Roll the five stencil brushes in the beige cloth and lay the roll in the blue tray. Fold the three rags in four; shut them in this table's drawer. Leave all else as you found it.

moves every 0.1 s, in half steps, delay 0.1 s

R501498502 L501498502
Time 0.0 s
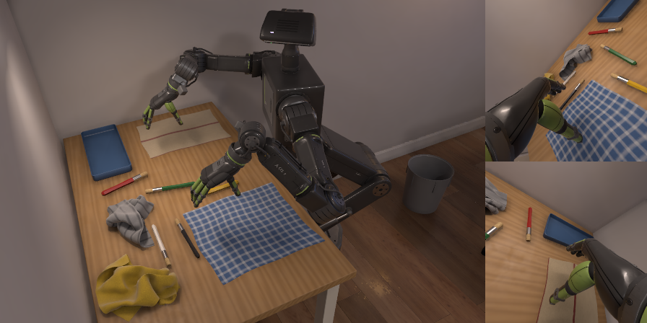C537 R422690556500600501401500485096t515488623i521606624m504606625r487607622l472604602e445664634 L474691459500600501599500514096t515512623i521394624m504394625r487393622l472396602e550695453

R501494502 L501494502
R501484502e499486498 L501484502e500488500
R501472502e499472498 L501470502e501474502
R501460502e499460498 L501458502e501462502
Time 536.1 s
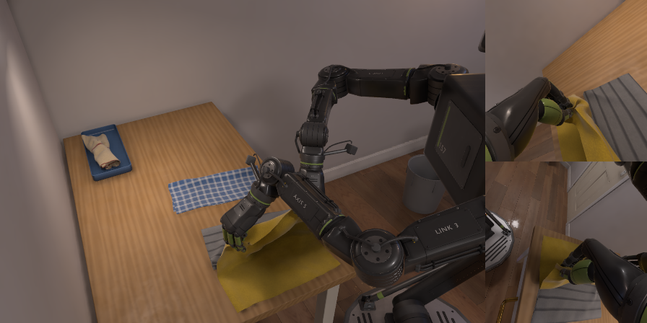C537 R540698443491598515500515401000t514540625i518553626m505551626r487547621l472549610e565642530 L490697421499600502591500542000t514463624i520450625m504452625r487452622l472451610e559654367

R512508476511500500500e480494465 L513506473
R513510478509500501500e482496466 L512508476503500501500
R511510479507500502500e485496474 L511508479503500501500
R511512479509500501500e486502469 L510510481505500502500
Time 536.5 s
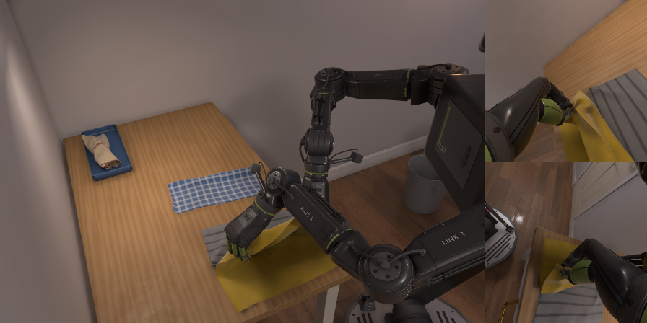C537 R542700439491597522500522402000t514540625i518553626m505551626r487547621l472549610e562641525 L491699416498600504591500542000t514463624i520450625m504452625r487452622l472451610e561655362

R511512479508500499500e487504466 L510512481
R512514480508500499500 L509514479503500503500
R510518481509500501500 L510518481503500503500
R512518480509500501500 L508518482505500502500
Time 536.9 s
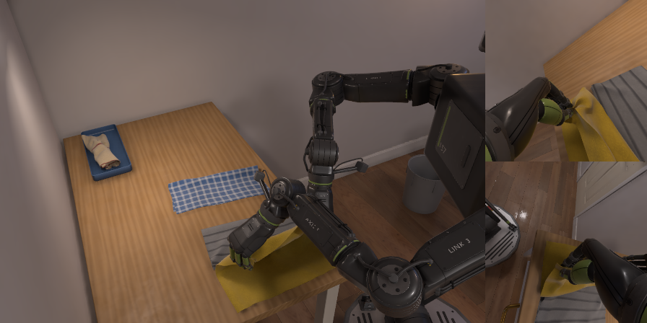C537 R544703434491595528500529404000t514540625i518553626m505552626r487547621l472549610e559641517 L493703412497600508591500542000t514463624i520450625m504452625r487452622l472451610e564658355

R512518480509500501500 L509516484505500502500
R511518483509500501500 L509518484
R509518484506500500500 L508520486503500501500
R509518486506500500500 L508520486503500503500
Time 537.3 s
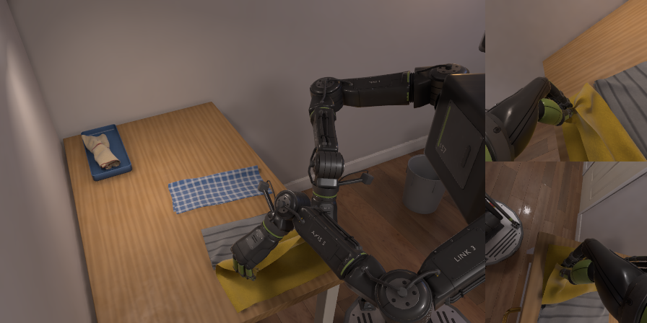C537 R546708430491593535500535406000t514540625i518553626m505552626r487547621l472549610e557643510 L495707408495599511591500542000t514463624i520450625m504452625r487452622l472451610e567661351

R509518486506500500500 L508520486503500503500
R509520486507500502500 L509520484503500501500
R509522486507500502500 L509524484504500500500
R508522488506498500500 L508524486
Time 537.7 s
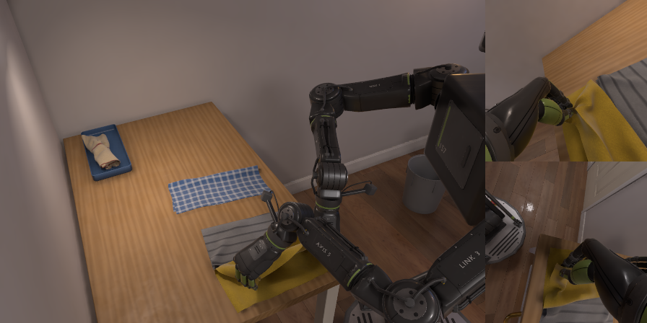C537 R548711428491592539500539408000t514540625i518553626m505552626r487547621l472549610e556644505 L496711405494599513591500542000t514463624i520450625m504452625r487452622l472451610e569663348

R507520491506498500500 L506524489503500503500
R506516493504498500500 L505518492
R505512496503498501500 L506514493
R504506499
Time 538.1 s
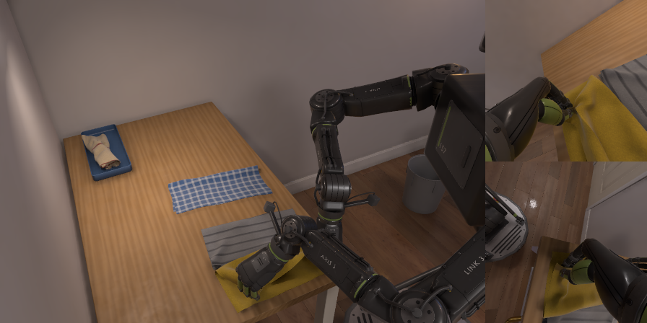C537 R549716425490590543501543410000t514540625i518553626m505552626r487547621l472549610e556647500 L497717403493599515591500542000t514463624i520450625m504452625r487452622l472451610e572665346

R502500499500500500500
R503498501
hold
hold
hold
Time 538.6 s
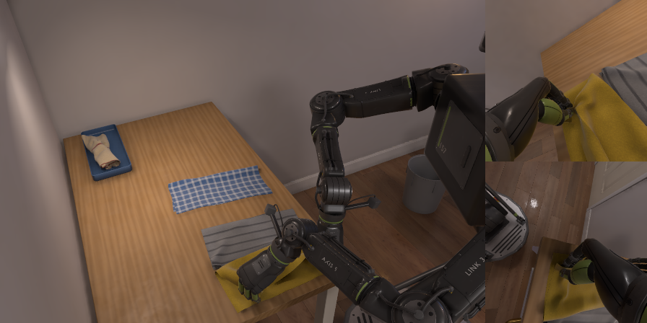C537 R549717425490590543501544410000t514540625i518553626m505552626r487547621l472549610e556647499 L497718402493599515591500542000t514463624i520450625m504452625r487452622l472451610e573666345

hold
R501498502
R501498504 L501498504
hold
R501498504
L501496502
hold
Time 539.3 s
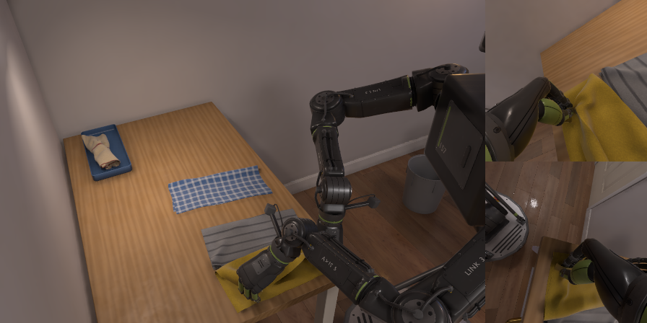C537 R549717425490590543501544410000t514540625i518553626m505552626r487547621l472549610e556647500 L497718402493599515591500542000t514463624i520450625m504452625r487452622l472451610e573666346

hold
L503498501
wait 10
Lt502481493i500512495m500504498
L501500502498498501500t502490496i501503498m500497500r500494500l499495500
L500502500496498500500t501503499i501490500m500486501r499482502l499483501
L497502499495500498500t500511500i500488500m500480502r499482500l500482500
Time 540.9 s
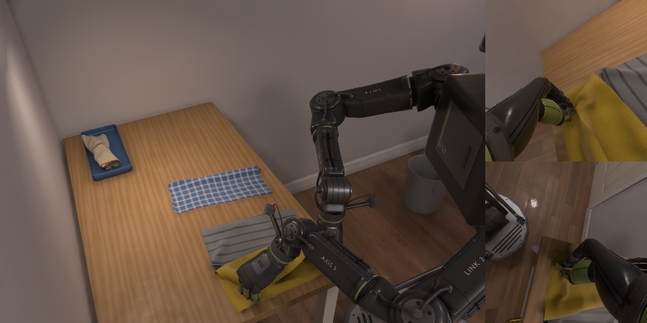C537 R549717425490590543501544410000t514540625i518553626m505552626r487547621l472549610e556647500 L497718402493599514590500543000t515462624i521448625m504449625r487447622l471446610e573666346

L492500497t500513501i500483500m500484500r501487499e490490506
L489498494497500497500i500488500r501494498l501494499
L488498492495500498500t500504500i500494500l501496499
L486498492495500498500i500499500m500499500r500498500
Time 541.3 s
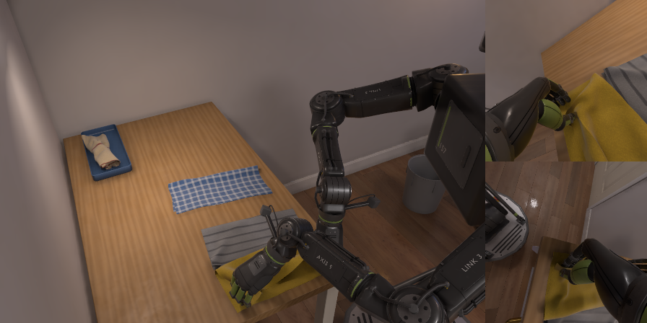C537 R549717425490590543501544410000t514540625i518553626m505552626r487547621l472549610e556647500 L495719401495599511591500542026t515474625i521433625m504433625r488433621l472432609e571664347

L484498491496500500500
L481496490496500500500
L481496490495500498500
L481494490
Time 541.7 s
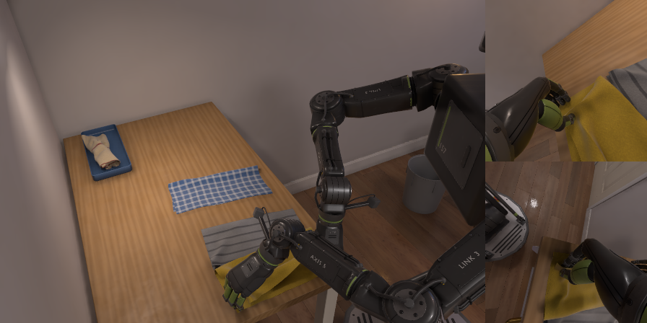C537 R549717425490590543501544410000t514540625i518553626m505552626r487547621l472549610e556647500 L490719398497600507591500542026t515474624i521433625m504432625r488432621l473430609e569663350

L484492491497500499500
L486490492495500498500
L489486494495500498500
L492480495496500500500
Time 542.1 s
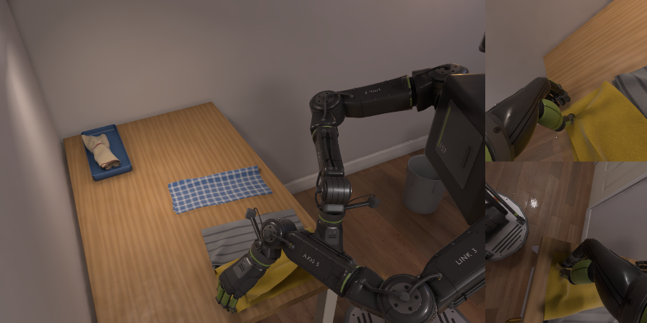C537 R549717425490590543501544410000t514540625i518553626m505552626r487547621l472549610e556647500 L487717396498600504591500542026t515474624i521433625m504432625r488432621l473430609e567661351

L496472495496500500500
L499466498495500498500
L502462499
L503462503497500499500
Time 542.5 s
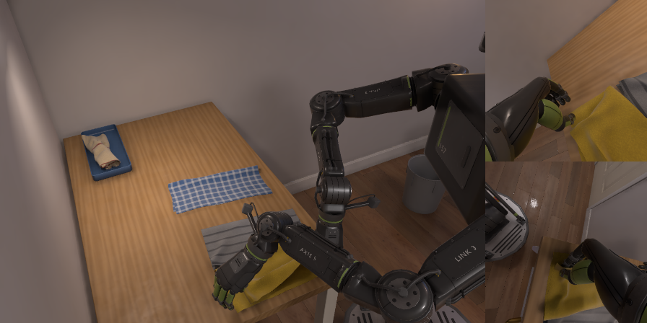C537 R549717425490590543501544410000t514540625i518553626m505552626r487547621l472549610e556647500 L486711395499600502591500542026t515474624i521433625m504432625r488432621l473430609e566658351

L505468502497500499500
L504476505
L503486503
hold
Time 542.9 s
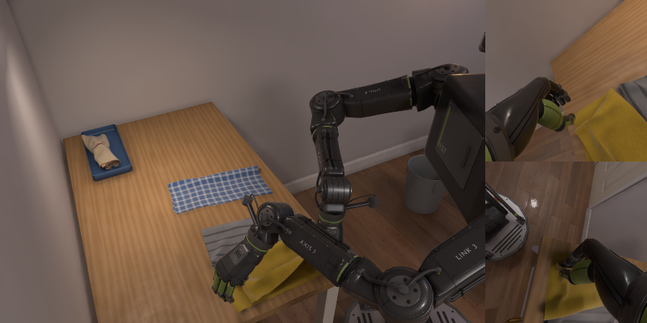C537 R549717425490590543501544410000t514540625i518553626m505552626r487547621l472549610e556647500 L486706395500600501591500542026t515474624i521433625m504432625r488432621l473430609e565657351

hold
hold
R503498501502500499500t503519493i501487495m500495497r500502501l500502500
R503500501t502506497i502498499m499503499r500508501l499508500
R504500500t501492499i502510500m500510499r500520502l499514500
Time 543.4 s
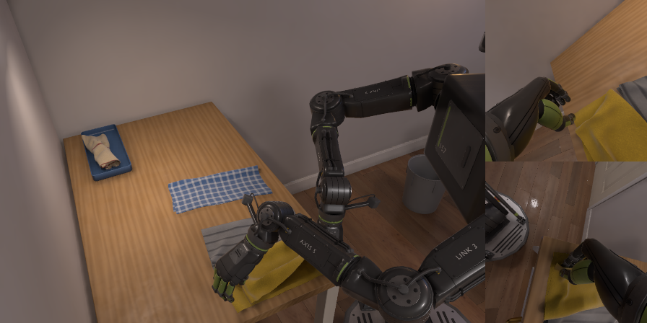C537 R549717425491589544501544410000t515540625i519554626m504553626r487549622l472551610e556647499 L486706395500600501591500542026t515474624i521433625m504432625r488432621l473430609e565656351

R506500500t500486499i502514499m500511499r499521501l499516500
R509500496497500499500t500484500i501513499m500513500r500514500l500510500
R510500494496500500500t500491500r501505498l500507500
R510500492494500500500l501505499
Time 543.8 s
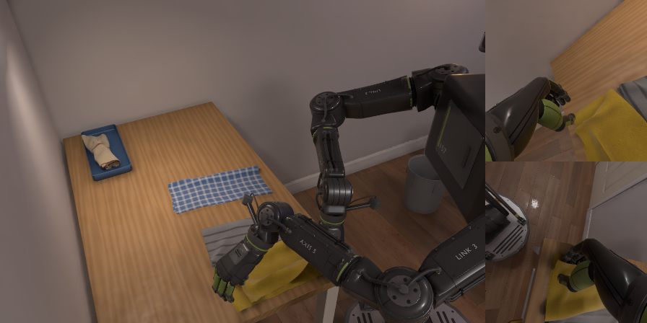C537 R550718424491590543502544410023t515527624i521566625m504565625r487568623l472566610e556648499 L486706395500600501591500542026t515474624i521433625m504432625r488432621l473430609e565656351

R512498491
R513496490494502500500l501502500
R516494487491504499500
R515494490489508498500
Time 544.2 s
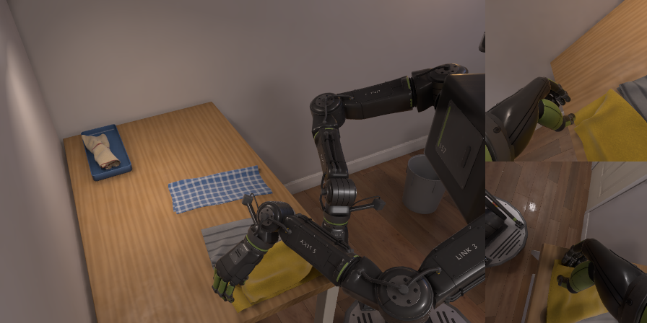C537 R553717421492592539500539408027t515526624i521568625m504568625r488568621l473570609e557649500 L486706395500600501591500542026t515474624i521433625m504432625r488432621l473430609e565656351

R513490490487510499500
R513484490484512498500
R512478491481514497500e503500525
R510470494478518498500
